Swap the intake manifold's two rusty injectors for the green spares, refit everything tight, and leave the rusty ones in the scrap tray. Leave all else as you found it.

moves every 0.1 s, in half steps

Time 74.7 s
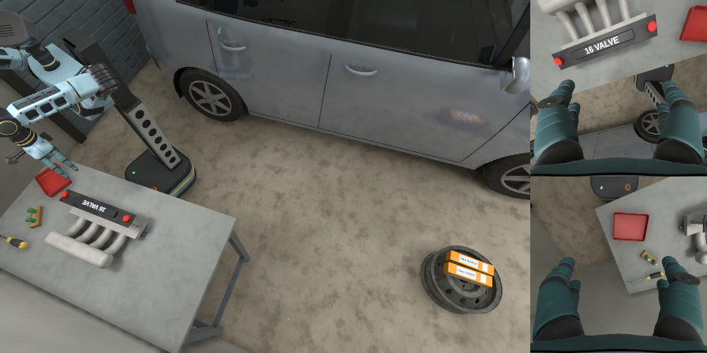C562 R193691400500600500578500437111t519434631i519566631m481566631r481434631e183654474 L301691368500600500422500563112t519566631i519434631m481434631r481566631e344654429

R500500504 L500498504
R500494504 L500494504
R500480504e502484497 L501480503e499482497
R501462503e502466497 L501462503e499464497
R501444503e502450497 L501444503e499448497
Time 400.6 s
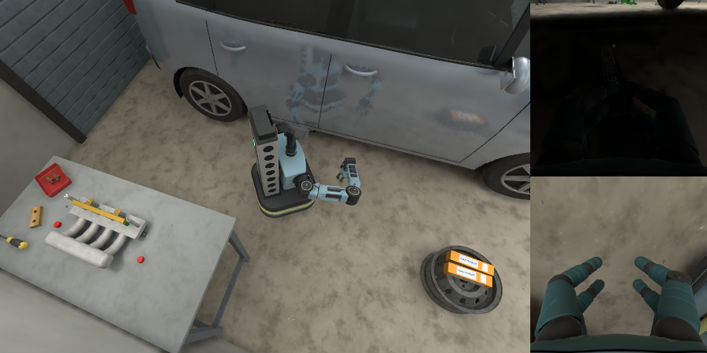C562 R617945477500600500418500442042t518471631i519529631m481529631r481471631e604866406 L586980639568533565569500428011t518516629i519489627m481478631r481521631e498923560

L518498486501506498500t500490495i500513493m500526488r500474488
L520498487501506498500t500479489i500529482m500538479r500462478
L520498487500506500500t500483491i500525485m500537480
L520496487500506500500t500491495i500514491r500463479
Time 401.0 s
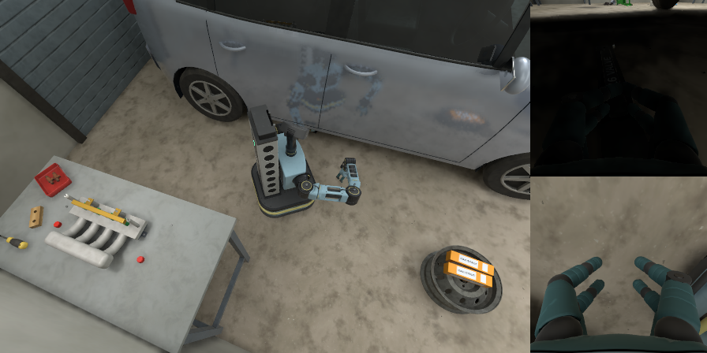C562 R617945477500600500418500442042t518471631i519529631m481529631r481471631e604866406 L589980637570533563567500426000t518508625i519498622m481480630r481520631e499923561

L518496486500506500500t500497499i500505498m500528487r500471486
L518496486500506500500t500503502i500497502m500520493r500480492
L516496489t500509504i500488505m500510497r500490496
L511498493500504500500t500512505i500483507m500503500r500497499
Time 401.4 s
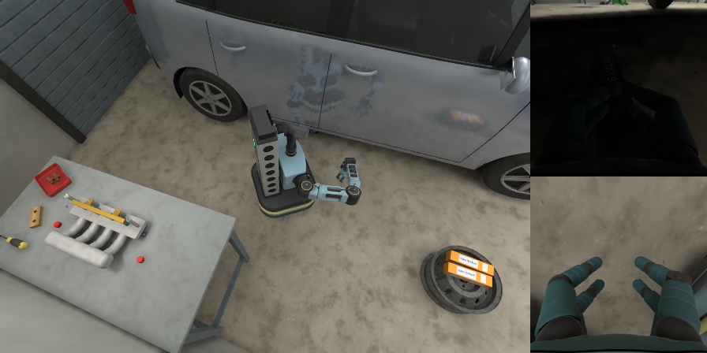C562 R617945477500600500418500442042t518471631i519529631m481529631r481471631e604866406 L592980634572533561565500424001t518512627i519495624m481479630r481521631e500923561

Lt500505502i500493503m500511497r500488496
L501498498t500490496i500513494m500526490r500473489
Lt500478489i500529482m500537479r500462478
Lt500482491i500525485r500463479
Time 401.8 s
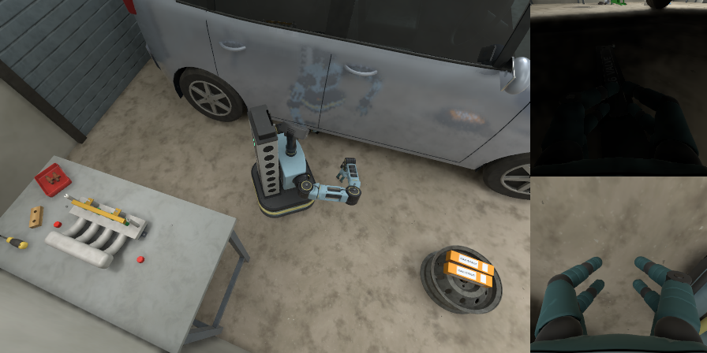C562 R617945477500600500418500442042t518471631i519529631m481529631r481471631e604865406 L593980634573533561564500423000t518508626i519497623m481480630r481520631e501922561

Lt500490495i500514491m500536480r500463479
Lt500497499i500505498m500528487r500471486
Lt500503502i500497502m500519493r500480492
Lt500509503i500488505m500510497r500489496
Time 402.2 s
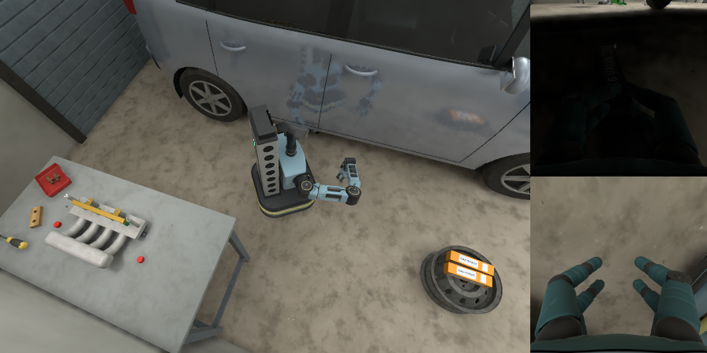C562 R617945477500600500418500442042t518471631i519529631m481529631r481471631e604866406 L593980634573533560564500423000t518509626i519497623m481480630r481521631e500922561

Lt500512504i500483506m500503499r500496499
Lt500504501i500494502m500513496r500487495
Lt500489496i500514493m500527489r500472488
Lt500479490i500529483m500538479r500462479
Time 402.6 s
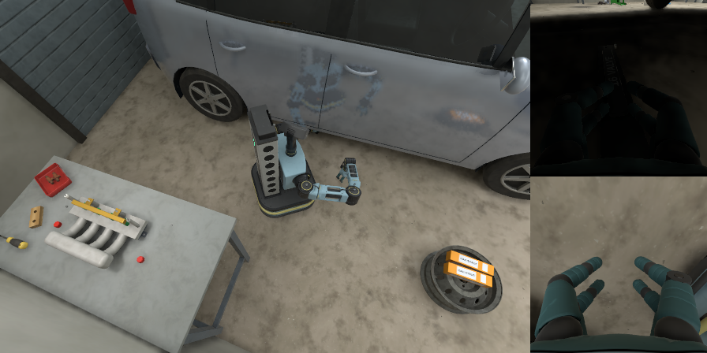C562 R617945477500600500418500442042t518471631i519529631m481529631r481471631e604866406 L593980634573533560564500423009t518515628i519489626m481480630r481521631e500922561

Li500524485
Lt500493496i500511493m500533482r500466482
Lt500499500i500502499m500525489r500475489
Lt500505502i500493503m500516494r500484494
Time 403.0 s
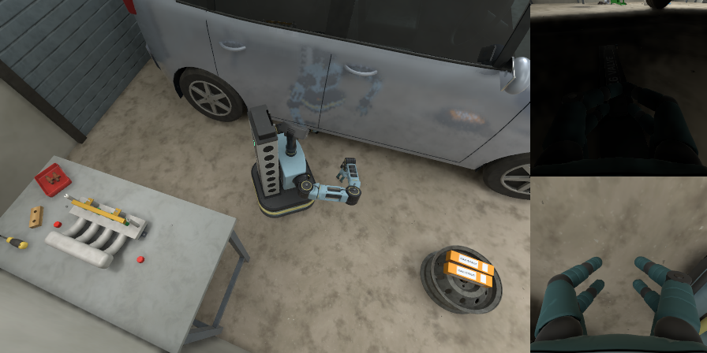C562 R617945477500600500418500442042t518471631i519529631m481529631r481471631e604866406 L593980634573533560564500423000t518509626i519498623m481480630r481520631e500922561

Lt500511504i500484506m500506498r500494498
Lt500512504i500484506m500503499r500497499
Lt500499500i500501500m500517494r500482494
Lt500484493i500521489m500531485r500469485
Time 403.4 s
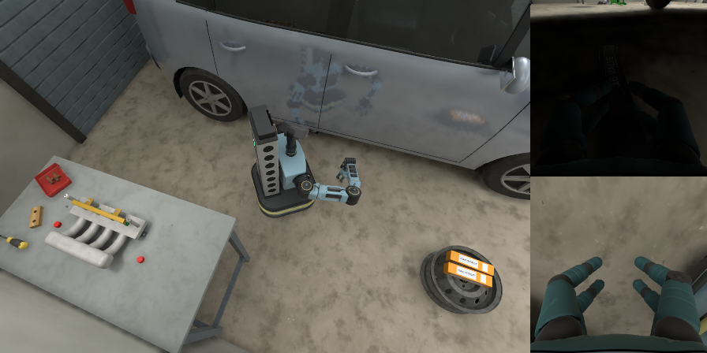C562 R617945477500600500418500442042t518471631i519529631m481529631r481471631e604866406 L593980634573533560564500423017t518519630i519485628m481479630r481521631e500922561

Lt500478489i500529483m500538479r500463479
Lt500485492i500521487
Lt500493497i500512494m500534482r500466482
Lt500499500i500503499m500526489r500474488
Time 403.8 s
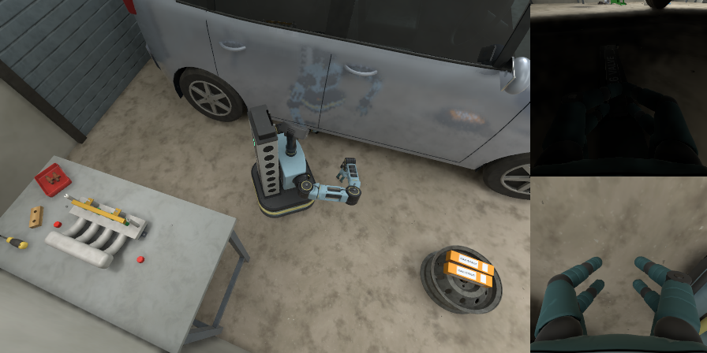C562 R617945477500600500418500442042t518471631i519529631m481529631r481471631e604866406 L593980634573533560564500423000t518508625i519498622m481480630r481520630e500922561

Lt500505502i500494503m500517494r500483494
Lt500511504i500486506m500507498r500493498
Lt500512504i500483506m500503499r500497499
Lt500500501i500499500m500516494r500484494
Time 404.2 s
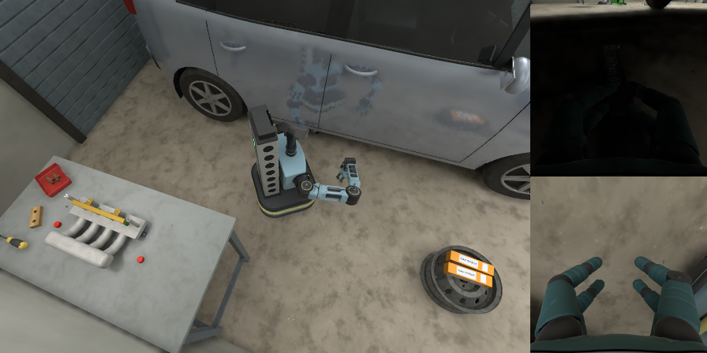C562 R617945477500600500418500442042t518471631i519529631m481529631r481471631e604866406 L593980634573533560564500423015t518518629i519487628m481479631r481521631e500922561

Lt500485494i500519490m500530486r500470486
Lt500478489i500529483m500538479r500463479
Lt500485492i500522487m500537480
Lt500492496i500512494m500534482r500466482
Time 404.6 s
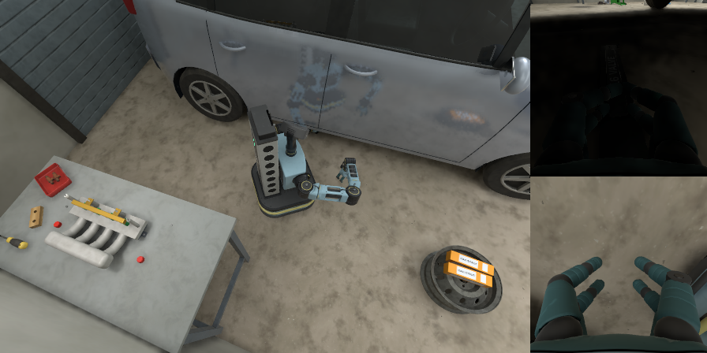C562 R617945477500600500418500442042t518471631i519529631m481529631r481471631e604866406 L593980634573533560564500423000t518508625i519498622m481480630r481520630e500922561

Lt500499500i500503499m500526489r500474489
Lt500505502i500494503m500517494r500483494
Lt500511504i500485506m500507498r500493498
Lt500512504i500483506m500503499r500497499
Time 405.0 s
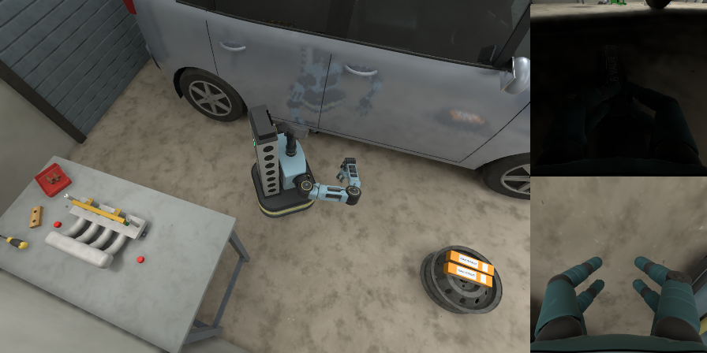C562 R617945477500600500418500442042t518471631i519529631m481529631r481471631e604866406 L593980634573533560564500423004t518513628i519493625m481479631r481521631e500922561

Lt501500500i500499501m500516495r500484495
Lt500485493i500519490m500530486r500470486
Lt500478489i500529482m500538479r500463479
Lt500485492i500522486m500537479
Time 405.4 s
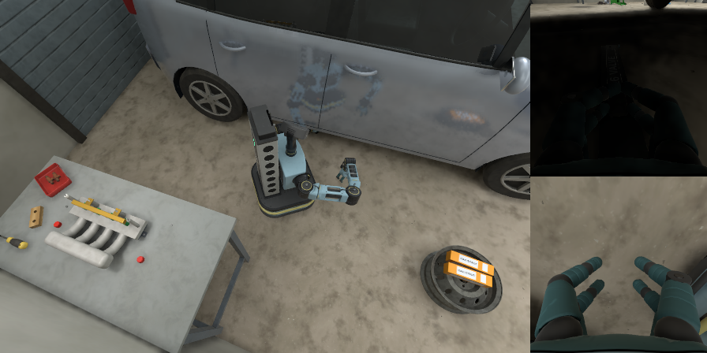C562 R617945477500600500418500442042t518471631i519529631m481529631r481471631e604866406 L593980634573533560564500423000t519508625i519497623m481480630r481520631e500922561

Lt500493497i500512493m500534482r500466482
Lt500499500i500503499m500526488r500474488
Lt500505503i500495503m500517494r500483494
Lt500511504i500486506m500507498r500493498
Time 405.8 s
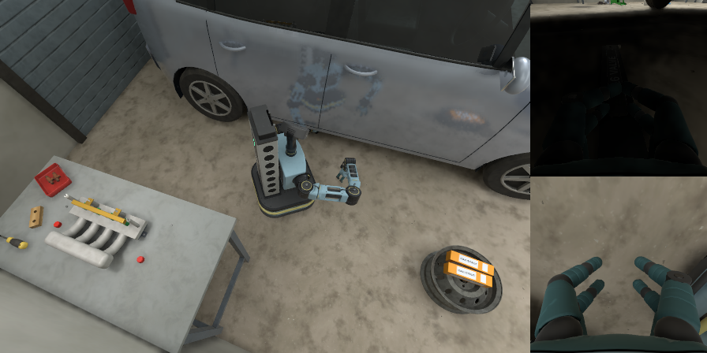C562 R617945477500600500418500442042t518471631i519529631m481529631r481471631e604866406 L593980634573533560564500423000t519510626i519496624m481480631r481520631e500922561

L501496498t500512504i500484506m500503499r500497499
L505496496t500498499i500502499m500519493r500481493
L511498493500502500500t500484493i500521488m500533484r500468484
L519498488500504500500t500479490i500528483m500538479r500463479
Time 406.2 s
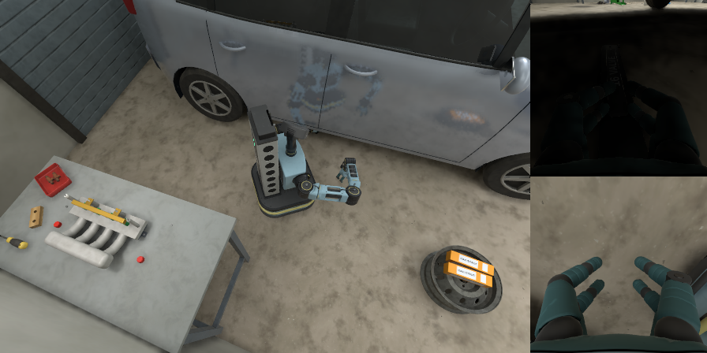C562 R617945477500600500418500442042t518471631i519529631m481529631r481471631e604866406 L593980634573533560564500423002t519512627i519493625m481479631r481520631e501923561

L526498485t500486493i500520488m500537479
L531498481500506500500t500493497i500510495m500533483r500467483
L532498480500506500500t500499500i500501500m500524490r500476489
L533498478500506500500t500506503i500493504m500515495r500485495
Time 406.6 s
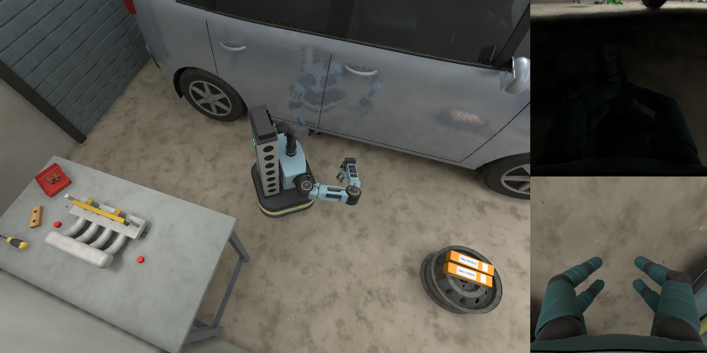C562 R617945477500600500418500442042t518471631i519529631m481529631r481471631e604865406 L598980631574533558562500421000t519509626i519498623m481480630r481520631e503923561

L535496477501506498500t500512504i500484506m500505499r500495499
L535498477501506498500t500511504i500484506m500503499r500497499
L533498478500508500500t500497498i500503498m500519493r500481492
L533498478t500483492i500523487m500533484r500467483
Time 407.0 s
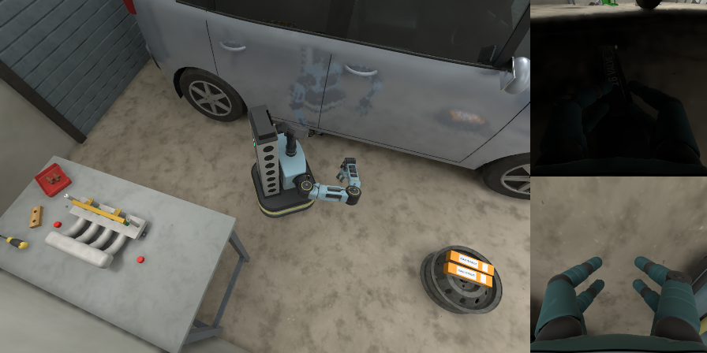C562 R617945477500600500418500442042t518471631i519529631m481529631r481471631e604866406 L604980627576532556559500419017t519518630i519485629m481479631r481521631e507923560

L533496478500506500500t500479489i500529482m500537479r500463478
L534496479500506500500t500487494i500520488r500463479
L532496480500508500500t500493498i500510495m500533484r500468483
L532496480t500500501i500501500m500524490r500476490
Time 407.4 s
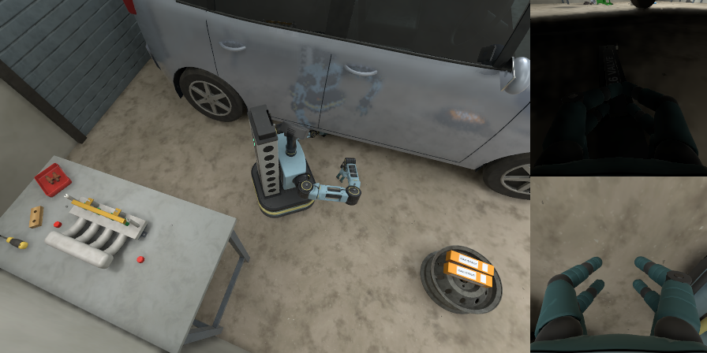C562 R617945477500600500418500442042t518471631i519529631m481529631r481471631e604866406 L610980624578533553556500417000t519509626i519498623m481480630r481520631e510923560

L532496480500506500500t500506502i500493503m500515495r500485494
L533498478500506500500t500512504i500484506m500505499r500495499
L533498478500508500500i500484506m500503500r500497499
L533498478t500497499i500503499m500519493r500481493
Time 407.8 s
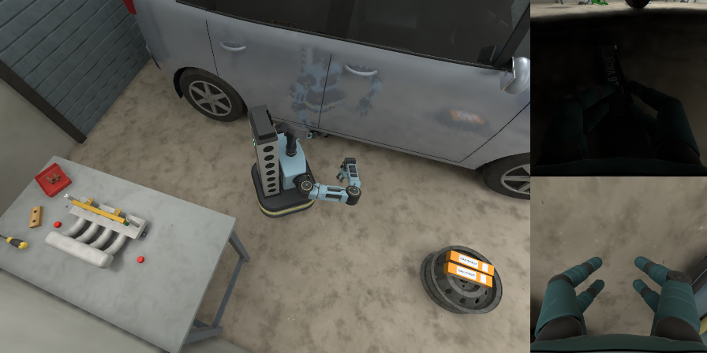C562 R617945477500600500418500442042t518471631i519529631m481529631r481471631e604865406 L615980620580533551554500416016t519519629i519486628m481479631r481521631e514922560

L531498477500508500500t500483492i500523487m500533484r500467483
L528498475500508500500t500479489i500529482m500537479r500462478
L527496472500508500500t500486494i500520488r500463479
L525496471500510500500t500494498i500510495m500532484r500467483
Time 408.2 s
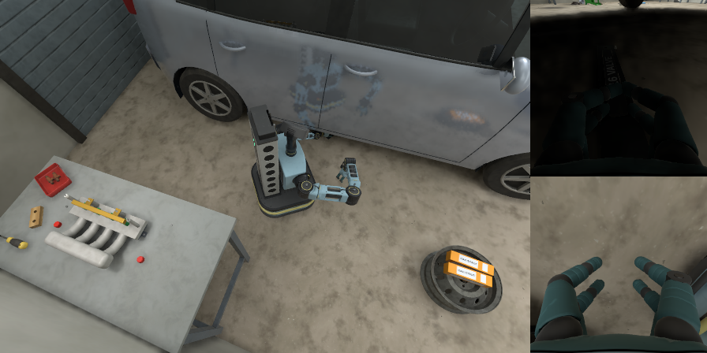C562 R617945477500600500418500442042t518471631i519529631m481529631r481471631e604865406 L620980617582533548550500414000t519508625i519498622m481480630r481520631e517922561

L525496468500510500500t499500501i500501500m500524490r500475489
L524496470500510500500t499506502i500493503m500515495r500485494
L522498469498510499500t500512504i500484506m500505499r500495498
L522498469498510499500t500511504i500484506m500503500r500496499
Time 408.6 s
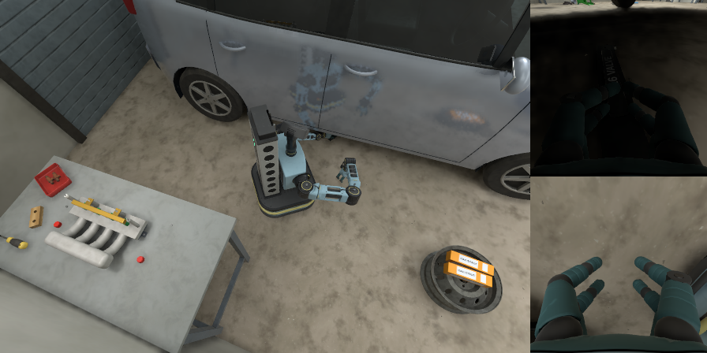C562 R617945477500600500418500442042t518471631i519529631m481529631r481471631e604865406 L625980611584533543546500411006t518514628i519492626m481480630r481521631e519921561

L522496469500510500500t500497499i500503499m500518493r500480493
L522496469500510500500t500483492i500523487m500532484r500467483
L523498467500510500500t500479489i500529482m500537479r500462478
L522498469500510500500t500486493i500520488m500536480r500463479
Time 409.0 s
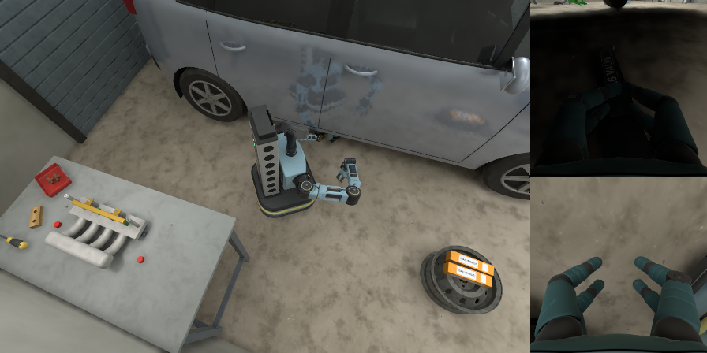C562 R617945477500600500418500442042t518471631i519529631m481529631r481471631e604865406 L628980606586533539541500409000t519508625i519498623m481480630r481520631e521920561

L522496469500510500500t500493498i500510495m500532484r500467483
L521496466500510500500t500500501i500501500m500524490r500475489
L521496466500510500500t500506503i500493504m500515496r500485495
L521496466500510500500t500512504i500484506m500505499r500495498
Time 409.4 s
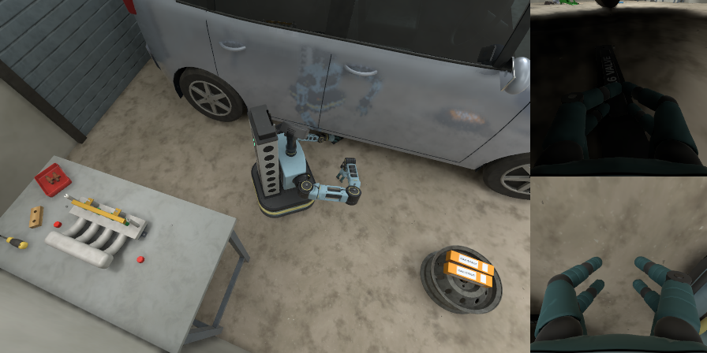C562 R617945477500600500418500442042t518471631i519529631m481529631r481471631e604865406 L632980601588533534536500407000t518510627i519496624m481479630r481521631e523920561

L522498469500510500500i500484506m500503500r500496499
L520498468500510500500t500497498i500503498m500519493r500481492
L520498468501510498500t500483492i500523487m500532484r500467483
L521498466500510500500t500479490i500529482m500537479r500462479
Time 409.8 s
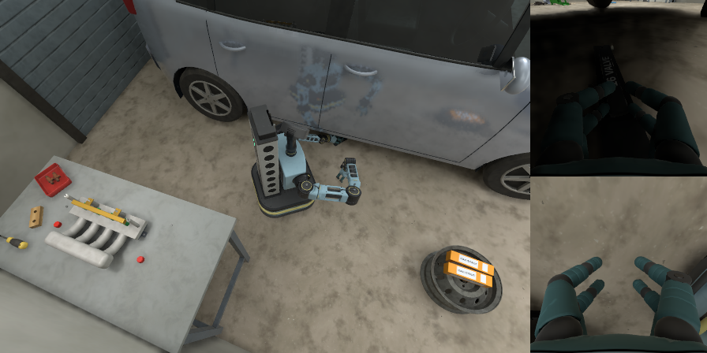C562 R617945477500600500418500442042t518471631i519529631m481529631r481471631e604865406 L636980596590533529531500405002t518511626i519493625m481480630r481521631e526919561

L521496466500510500500t500487494i500520488
L521496466500510500500t500493498i500510495m500533484r500467483
L520496465500510500500t500500501i500502500m500524490r500475490
L519496467500510500500t500506503i500493504m500515496r500485495
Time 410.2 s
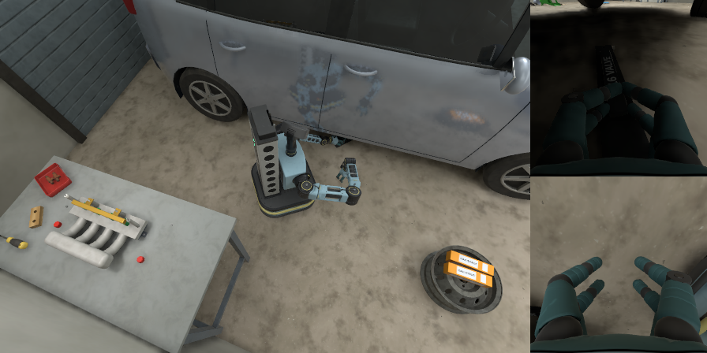C562 R617945477500600500418500442042t518471631i519529631m481529631r481471631e604865406 L640980590591533525526500403000t518509626i519497623m481480630r481520631e529918561

L517498466500512500500t500512504i500484506m500505499r500495499
L515498465500512500500i500484506m500503500r500496499
L513498464500512500500t500497498i500503498m500519493r500480492
L512498463500510500500t500483492i500523487m500533484r500467483
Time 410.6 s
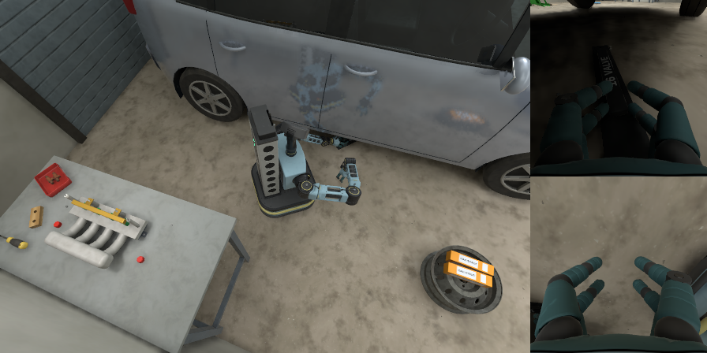C562 R617945477500600500418500442042t518471631i519529631m481529631r481471631e604865406 L643980584592533519520500402017t518518629i519485629m481479631r481521631e531917561

L510498461500510500500t500479490i500529482m500538479r500462478
L510496461500512500500t500487494i500520488r500463479
L510496461498512499500t500493497i500510494m500533483r500467483
L509496463498512499500t500500501i500502500m500525490r500476490
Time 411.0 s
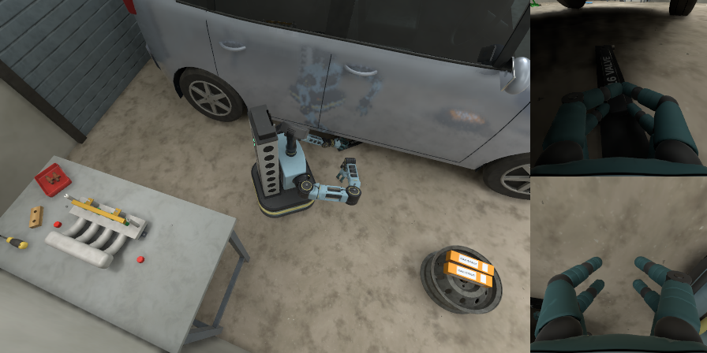C562 R617945477500600500418500442042t518471631i519529631m481529631r481471631e604865406 L645980578593533514514500401000t518508625i519498623m481480630r481520631e532917561

L507496462500512500500t500506503i500493504m500515495r500485495
L507496462500512500500t500512504i500484506m500505498r500495498
L508498460500512500500t500511504i500484506m500504499r500496499
L509498463500510500500t500497498i500503498m500519493r500480492
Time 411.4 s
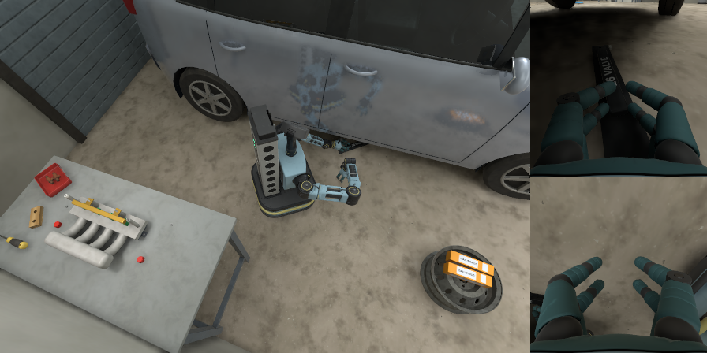C562 R617945477500600500418500442042t518471631i519529631m481529631r481471631e604865406 L646980572594533508508500400016t518519630i519486628m481479630r481522631e533916560

L507498462500510500500t500483492i500523487m500532484r500466483
L507498462500512500500t500479489i500529482m500537479r500462478
L507496462500512500500t500486494i500520488m500537480
L507496462500512500500t500493498i500510495m500533484r500467483
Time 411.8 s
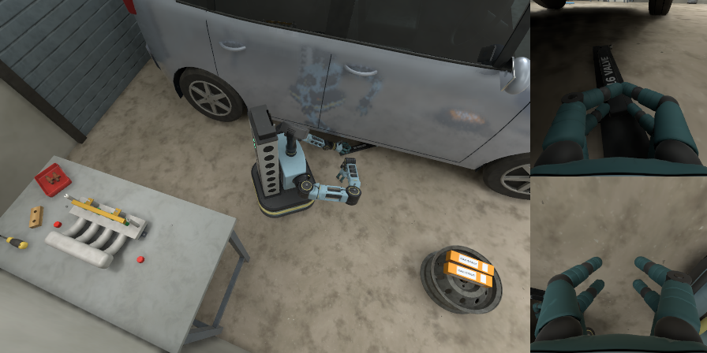C562 R617945477500600500418500442042t518471631i519529631m481529631r481471631e604865406 L648980565594533502502500400000t518508625i519498622m481480630r481520631e535915560

L506496461500512500500t500500501i500501500m500524490r500475489
L506498461500512500500t500506502i500493503m500515495r500485494
L506498461500512500500t500512504i500484506m500505499r500495498
L507498462500510500500t500511504i500484506m500504500r500496499
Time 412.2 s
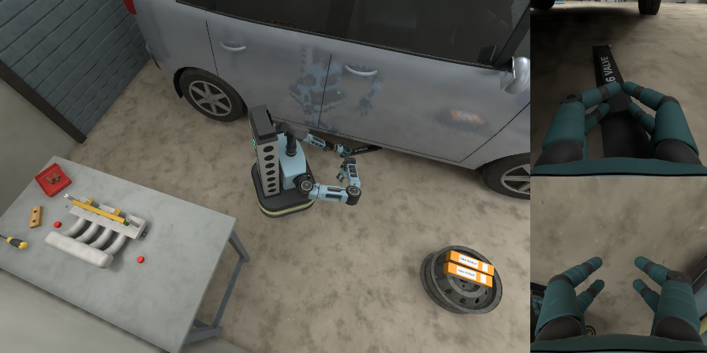C562 R617945477500600500418500442042t518471631i519529631m481529631r481471631e604865406 L649980559594533496496500400006t518514628i519492626m481479630r481522631e537915559

L506498461500510500500t500497499i500503499m500519494r500480493
L506498461500512500500t500483492i500523487m500532484r500466483
L506498461500512500500t500479489i500529482m500537479r500462478
L506496461500512500500t500486493i500520487
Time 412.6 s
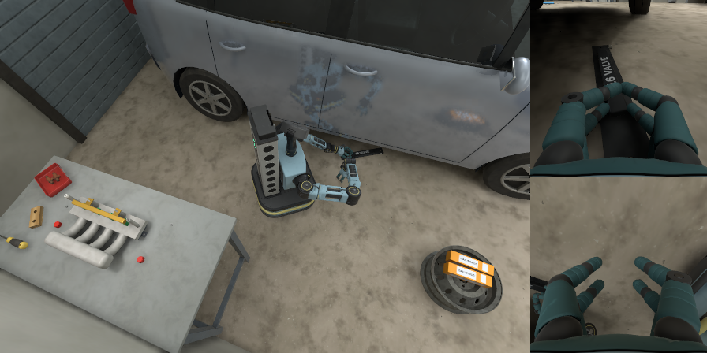C562 R617945477500600500418500442042t518471631i519529631m481529631r481471631e604865406 L651980552594533490490500401000t518508625i519498623m481480630r481520631e539914558

L503498462500512500500t500493498i500510495m500533484r500467483
L501496461500512500500t500500501i500501500m500525490r500475489
L500496462500512500500t500506503i500493504m500515495r500485495
L498498461500510500500t500512504i500484506m500505499r500495499
